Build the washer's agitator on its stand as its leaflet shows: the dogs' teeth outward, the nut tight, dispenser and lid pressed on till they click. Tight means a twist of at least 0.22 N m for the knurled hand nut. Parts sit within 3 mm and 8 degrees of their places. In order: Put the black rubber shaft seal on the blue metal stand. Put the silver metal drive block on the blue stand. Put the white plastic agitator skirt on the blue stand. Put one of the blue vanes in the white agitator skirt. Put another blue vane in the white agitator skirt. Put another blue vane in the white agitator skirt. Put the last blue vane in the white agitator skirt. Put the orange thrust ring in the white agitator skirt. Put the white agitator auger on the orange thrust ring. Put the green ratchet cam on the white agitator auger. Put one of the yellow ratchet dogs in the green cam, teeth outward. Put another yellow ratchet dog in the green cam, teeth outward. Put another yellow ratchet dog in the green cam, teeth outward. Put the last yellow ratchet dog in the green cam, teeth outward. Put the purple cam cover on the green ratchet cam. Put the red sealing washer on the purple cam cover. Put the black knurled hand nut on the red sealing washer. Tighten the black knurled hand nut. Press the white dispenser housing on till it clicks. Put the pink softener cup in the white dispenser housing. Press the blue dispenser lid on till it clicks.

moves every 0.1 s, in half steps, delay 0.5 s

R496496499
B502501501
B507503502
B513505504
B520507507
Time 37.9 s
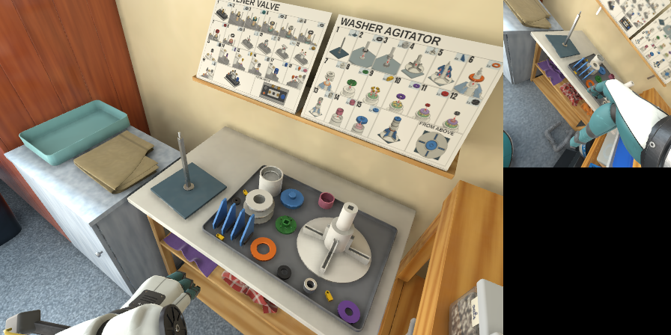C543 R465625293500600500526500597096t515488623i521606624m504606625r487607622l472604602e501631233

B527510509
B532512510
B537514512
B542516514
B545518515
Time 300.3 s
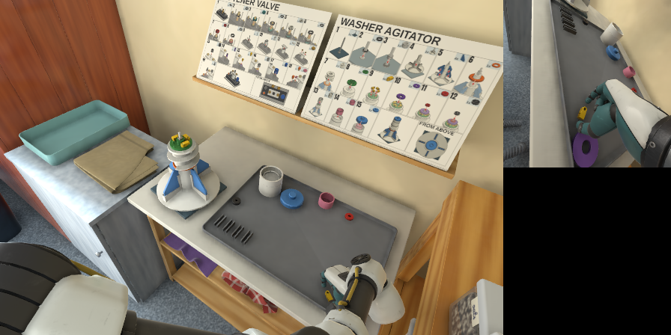C543 R561696335500600500468499595027t515518624i515576625m507543574r490540566l479539559e518605271

Rt500505500i500496500
Rt500504500i500496500
Rt500504500i500496500
Rt500504500i500496500
Rt500504500i500496500
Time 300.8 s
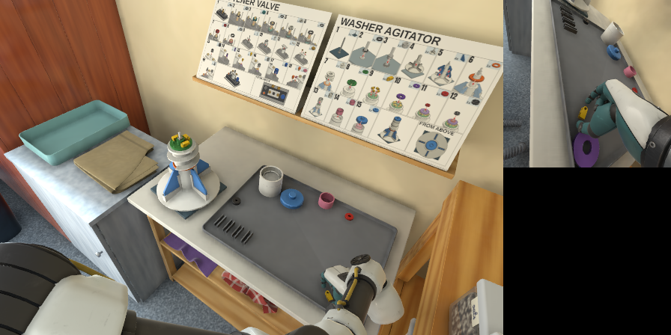C543 R561696335500600500468500595024t515520624i515574625m507543574r490540566l479539559e517606272

Rt500504500i500496500
Rt500499500i500498500
Rt500503499i500496499
Rt501508498i501492498m500500497r500500497l500500498
Rt501511497i501491497l501500497
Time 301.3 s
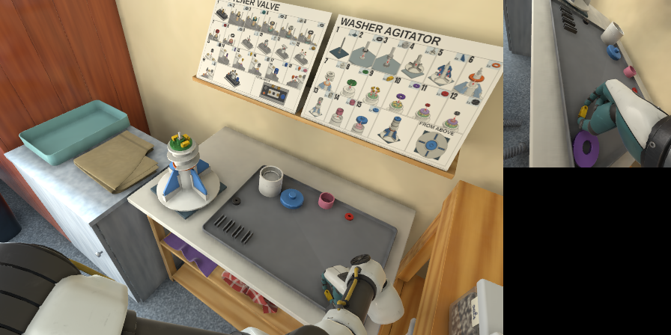C543 R561696335500600500468500595015t515526624i515568625m507543574r490540566l479539559e517606272

R496492499i501491498m500500497r500500497
R496484499m500500497r500500497l501501497
R498476499t500508498i501492498m500500497r500500497
R498468499t500504500i501495499m500500497l500500498
R498460499t500503500i501496499m500500497r500501498l500501498
R496456499
R496464501m500501500l500501500
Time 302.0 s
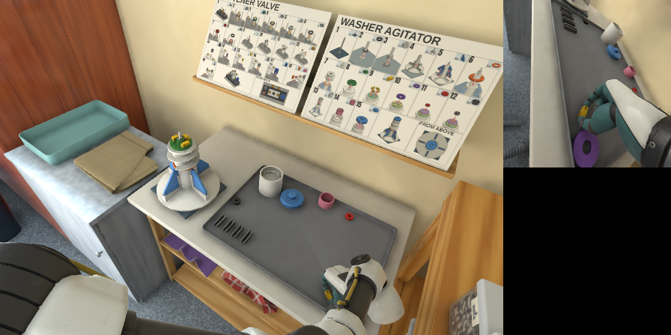C543 R561696335500600500468500595012t515528624i515566625m507543571r490540563l479539557e517606271

R496480501l500500501
hold
hold
R498486521
R496476547
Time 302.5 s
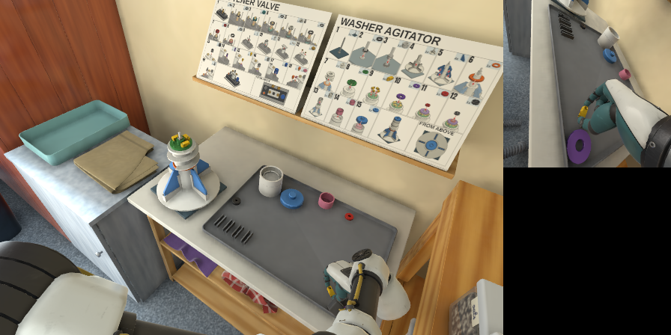C543 R561688335500600500468500595013t515527624i516566625m507543567r490541560l479541553e522597266

R487464572
R476454586
R464446587
R452442582500498500500
R442440574500496500500
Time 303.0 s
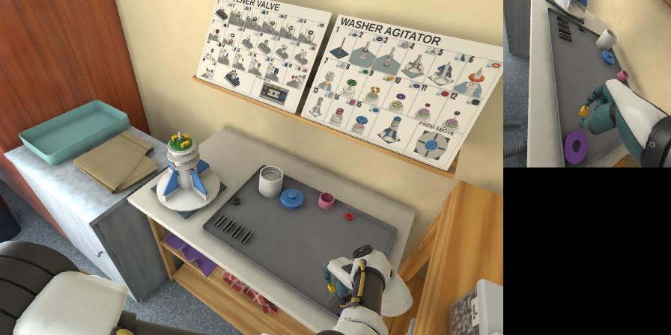C543 R561685336500600500468500595014t515527624i516566625m507544567r490541560l478541554e522596266

R434440568500494500500
R430442561500490500500
R424444554500488500500
R419444552500488500500
R418444548502488499500
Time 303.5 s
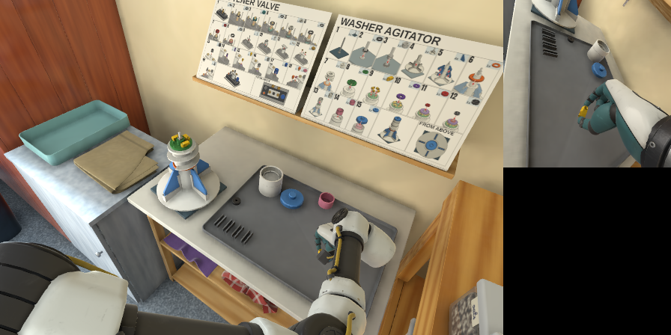C543 R556675355500600500468500595014t515527624i516566625m507544567r490541560l478541554e521600274

R417446544500490500500
R414448543500490500500
R410448542500488500500
R409448540500488500500
R409450538500488500500
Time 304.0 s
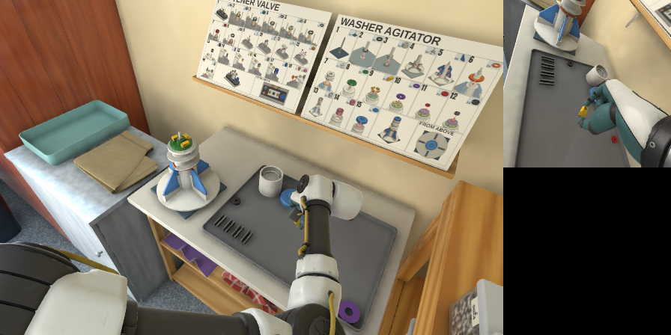C543 R536659374500600500459500591014t515527624i516566625m507544567r490541560l478541554e518604279

R408452536501488502500
R406452536501488502500
R406454536500488500500
R404456537499488498500
R404458537498488501500
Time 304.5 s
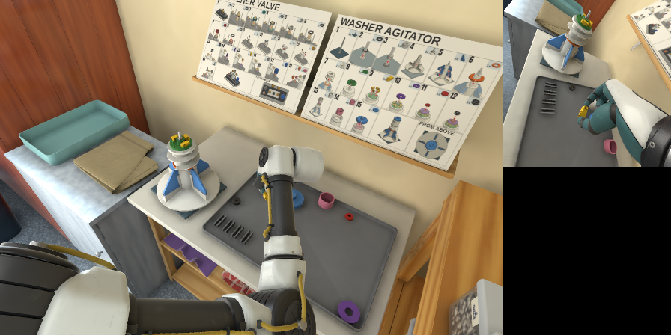C543 R513646386500600500450500587014t515527624i516566625m507544567r490541560l478541554e510613290

R404460537500490500500
R403464539500490500500
R404466541500488500500
R404470543500488500500
R405476547499488498500
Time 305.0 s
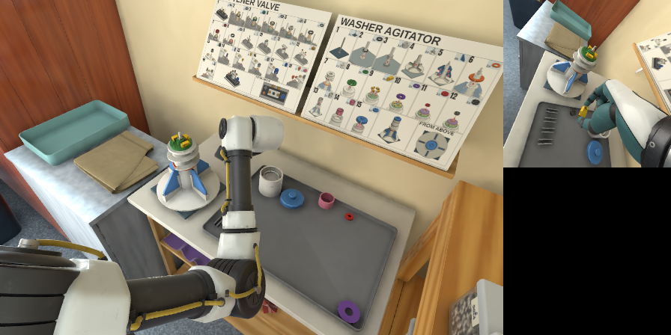C543 R489634396500600500441500581014t515527625i516566625m507544567r490541560l478541554e491622309

R407482553499488498500
R414492563500488500500t501505498i500496499r500500501
R424506571502490499500
R445520571502490499500t501506499i500495499r500501500
R465532568502490499500t501507499i501494499m500500499r500501499l500500499
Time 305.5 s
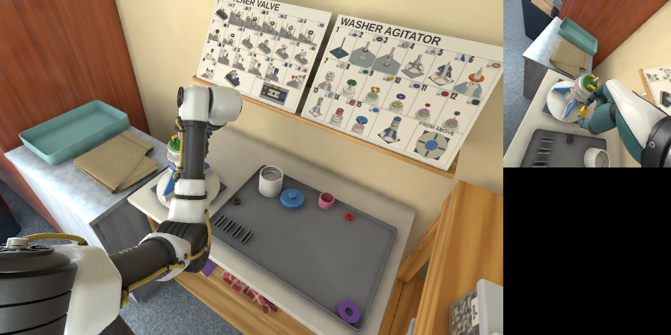C543 R463625407499600500433500574014t515527625i516566625m507544567r490541560l478541554e465621328

R484538546t501508499i501492499m500500498r500501498l500500498
R493536521i501491498m500500497r500501497l500501498
R499522504502500501500t500509498i501490498l500501498
Rt500507498i501492498m500501498r499501498
Rt500505499i501495499
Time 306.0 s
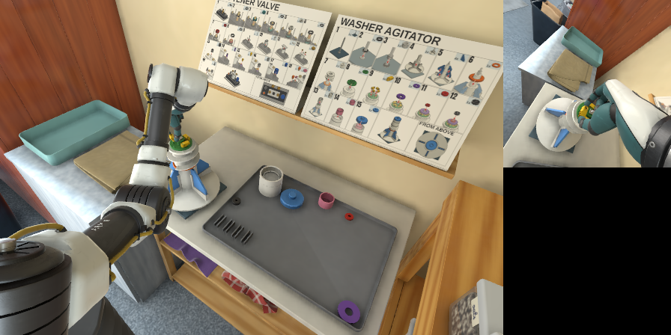C543 R444625423500600499426501567013t515528624i515567625m507544567r490541560l478541554e447609341

Rt500503499i500496499m499500501r500500501l501499501
Rm499499503r500499502l501499502
Rt500504499i500496499
R499498498r500499502
hold
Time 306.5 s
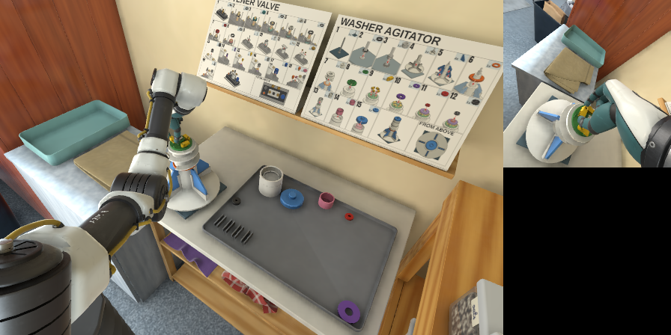C543 R441634432500600499424500564013t516528624i515566625m507545564r490543557l478542552e446606344

R499496496
R499496496
hold
hold
R498502501500502500500
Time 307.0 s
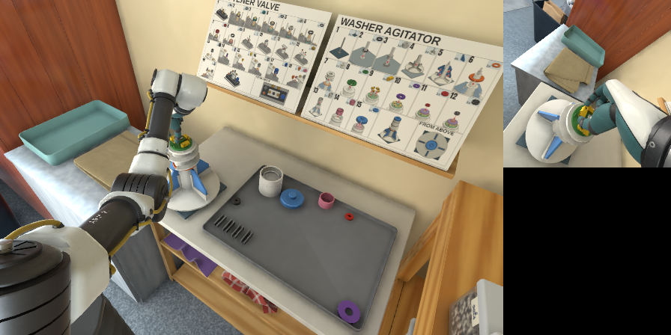C543 R441634432500600499424500565013t516527624i515567625m506544566r490542559l478541554e446606344

R500504500
R500504500502502499500
R498504499
R497504497
R497504497
R498502499t499504499m500500502l500500501
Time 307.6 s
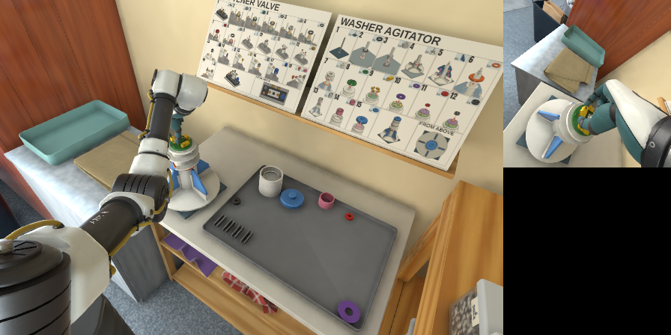C543 R441634432499600499424500565013t516527624i515567625m506544566r490541560l478541554e447606344

R498502499
R498502499
R497502497
hold
hold
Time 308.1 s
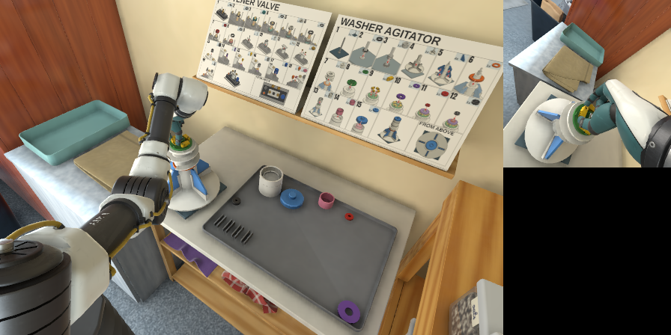C543 R441636432500600500425500566013t516527624i515567625m506544566r490541560l478541554e446607343

R499496498
hold
hold
R498498499
R498502499
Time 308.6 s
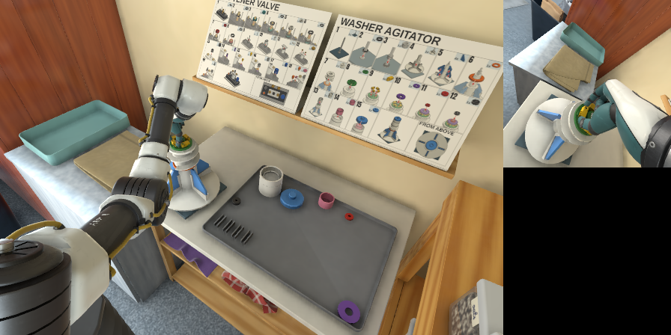C543 R441638432500600500425500566013t515528624i515567625m506544568r490541560l478541555e446607343

R498502499
R498502499
hold
hold
hold
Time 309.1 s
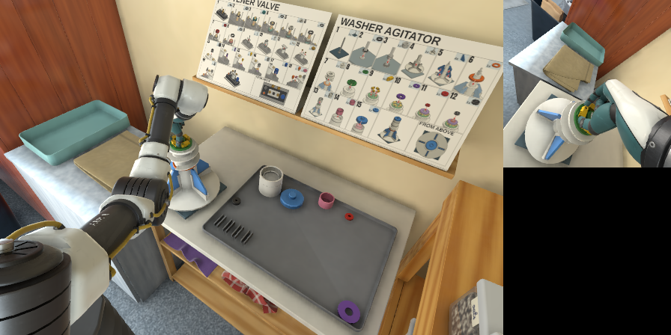C543 R441638432500600500425500566013t515528624i515567625m506544568r490541560l478541555e447607343

Rt500502500i500498500
Rt501500500i500499500
Rt500498500i500502500
Rt500496500i500504500
Ri500504500
Rt500497500m500500501r500500501l500500501
Rm500500502r500500502l500500502
hold
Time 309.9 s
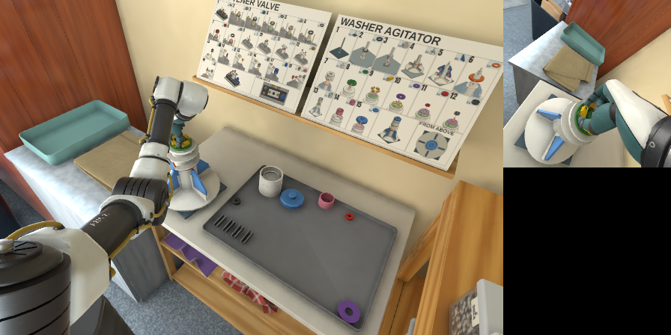C543 R441639432500600500425500566014t515527624i515567626m506544568r490541560l478541555e447607343

R497490497m500500502r500500502
R497478497t500499500m500500502r500499503l500500501
R498456499m500499503r500499503l500500501
R498430499m500500502r500499503
R497432497m500500502l501500501
R497460497m500501502l501499502
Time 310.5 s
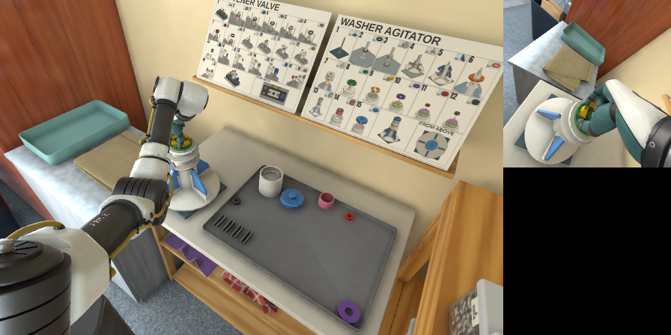C543 R441639432500600500425500566020t515523624i515572626m506544570r490541562l478541556e447608343

hold
Rm500500501
Rl500499501
Rt500499500i500502500m500500501
Rt500492502i501510502m499501512
